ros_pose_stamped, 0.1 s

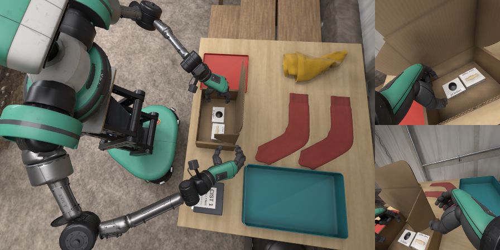R 552 -150 178, 8 82 -57, 99 0 14, 44, tips 15 16 124, 21 75 125, 4 75 125, -12 76 121, -28 77 110. L 496 67 101, 1 -24 -97, -100 1 -1, 40, tips 15 -9 125, 15 -85 125, 6 -44 74, -10 -40 66, -21 -39 59. Base. Camera 501 -318 996, -13 28 -95, 99 12 -10
right_pose: {position: {x: 0.5519, y: -0.1504, z: 0.1779}, orientation: {x: -0.603, y: -0.651, z: -0.367, w: 0.279}}
right_gripper: {position: 0.0438}
right_thumb: {thumb_x: 0.0148, thumb_y: 0.0165, thumb_z: 0.1242}
right_index: {index_x: 0.0207, index_y: 0.0755, index_z: 0.1253}
right_middle: {middle_x: 0.0039, middle_y: 0.0751, middle_z: 0.1253}
right_ring: {ring_x: -0.0123, ring_y: 0.0756, ring_z: 0.1213}
right_little: {little_x: -0.0277, little_y: 0.0773, little_z: 0.1096}
left_pose: {position: {x: 0.4964, y: 0.0669, z: 0.1007}, orientation: {x: 0.696, y: -0.708, z: 0.087, w: 0.082}}
left_gripper: {position: 0.0398}
left_thumb: {thumb_x: 0.0153, thumb_y: -0.0094, thumb_z: 0.1245}
left_index: {index_x: 0.0152, index_y: -0.0845, index_z: 0.1254}
left_middle: {middle_x: 0.0063, middle_y: -0.0439, middle_z: 0.0737}
left_ring: {ring_x: -0.0098, ring_y: -0.0401, ring_z: 0.0656}
left_little: {little_x: -0.0210, little_y: -0.0388, little_z: 0.0592}
base: {forward: 0.0000, left: 0.0000, turn_left: 0.000}

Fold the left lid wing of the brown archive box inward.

right_pose: {position: {x: 0.5238, y: -0.1504, z: 0.1731}, orientation: {x: -0.607, y: -0.658, z: -0.352, w: 0.274}}
right_gripper: {position: 0.0318}
right_thumb: {thumb_x: 0.0148, thumb_y: 0.0235, thumb_z: 0.1242}
right_index: {index_x: 0.0207, index_y: 0.0705, index_z: 0.1253}
right_middle: {middle_x: 0.0039, middle_y: 0.0701, middle_z: 0.1253}
right_ring: {ring_x: -0.0124, ring_y: 0.0723, ring_z: 0.1220}
right_little: {little_x: -0.0278, little_y: 0.0743, little_z: 0.1096}
left_pose: {position: {x: 0.4913, y: 0.1187, z: 0.1298}, orientation: {x: 0.682, y: -0.712, z: 0.125, w: 0.112}}
left_gripper: {position: 0.0402}
left_thumb: {thumb_x: 0.0153, thumb_y: -0.0064, thumb_z: 0.1245}
left_index: {index_x: 0.0152, index_y: -0.0875, index_z: 0.1254}
left_middle: {middle_x: 0.0063, middle_y: -0.0439, middle_z: 0.0747}
left_ring: {ring_x: -0.0098, ring_y: -0.0400, ring_z: 0.0666}
left_little: {little_x: -0.0205, little_y: -0.0388, little_z: 0.0597}
